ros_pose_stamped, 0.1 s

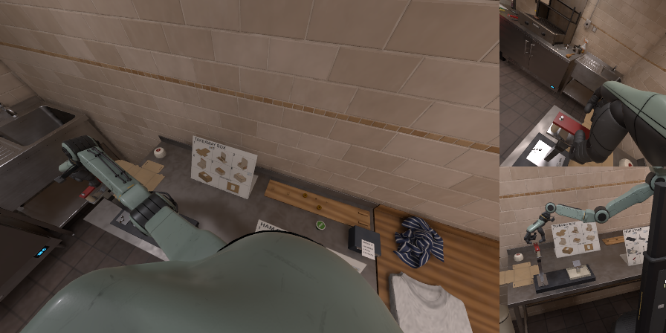R 157 810 352, -12 6 -99, -10 99 7, 26, tips 22 25 129, 22 87 130, 8 53 89, -13 49 79. Base. Head 24 53. Camera 98 30 961, 55 24 -80, 41 -91 0
pose: {position: {x: 0.1566, y: 0.8096, z: 0.3520}, orientation: {x: 0.052, y: -0.996, z: -0.034, w: 0.060}}
gripper: {position: 0.0255}
thumb: {thumb_x: 0.0222, thumb_y: 0.0254, thumb_z: 0.1289}
index: {index_x: 0.0223, index_y: 0.0873, index_z: 0.1301}
middle: {middle_x: 0.0081, middle_y: 0.0527, middle_z: 0.0891}
ring: {ring_x: -0.0133, ring_y: 0.0487, ring_z: 0.0795}
base: {forward: 0.0000, left: 0.0000, turn_left: 0.000}
head: {pan: 0.418, tilt: 0.925}

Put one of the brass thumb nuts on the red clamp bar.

pose: {position: {x: 0.1568, y: 0.8097, z: 0.3554}, orientation: {x: 0.052, y: -0.996, z: -0.033, w: 0.061}}
gripper: {position: 0.0259}
thumb: {thumb_x: 0.0222, thumb_y: 0.0252, thumb_z: 0.1291}
index: {index_x: 0.0224, index_y: 0.0872, index_z: 0.1301}
middle: {middle_x: 0.0081, middle_y: 0.0527, middle_z: 0.0892}
ring: {ring_x: -0.0134, ring_y: 0.0491, ring_z: 0.0789}
base: {forward: 0.0001, left: 0.0000, turn_left: 0.000}
